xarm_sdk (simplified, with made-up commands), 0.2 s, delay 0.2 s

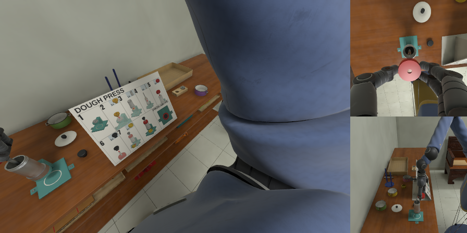R 496 322 1056, 0 1 -100, 7 -100 -1, 49, tips 0 -36 176, 15 36 178, -15 37 178. Base. Camera 122 -42 1354, 59 -36 -73, -52 -85 0
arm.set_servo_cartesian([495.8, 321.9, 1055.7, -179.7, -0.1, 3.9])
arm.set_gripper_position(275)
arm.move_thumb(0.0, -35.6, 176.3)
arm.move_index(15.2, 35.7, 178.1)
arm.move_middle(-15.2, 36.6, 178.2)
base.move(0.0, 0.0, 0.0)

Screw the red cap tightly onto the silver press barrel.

arm.set_servo_cartesian([519.1, 325.4, 1048.5, -179.7, 0.0, 10.0])
arm.set_gripper_position(193)
arm.move_thumb(0.0, -20.6, 172.0)
arm.move_index(15.2, 22.0, 175.1)
arm.move_middle(-15.2, 22.9, 175.2)
